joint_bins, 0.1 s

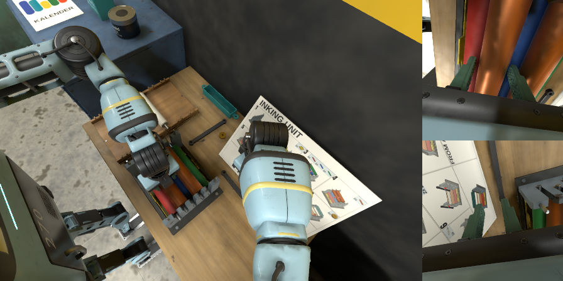R joints 116 31 -111 79 -78 77 -43, 561 -210 170, 0 -1 -100, -100 3 0, 29. L joints 106 2 -109 101 87 -71 9, 347 -56 83, -1 0 -100, 100 1 -1, 54. Torso joints 484. Base. Camera 336 -270 744, 31 32 -89, 77 -64 4

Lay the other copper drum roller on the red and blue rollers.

123 130 126 130 124 122 129 67 128 128 128 128 128 128 128 136 128 128 128 128
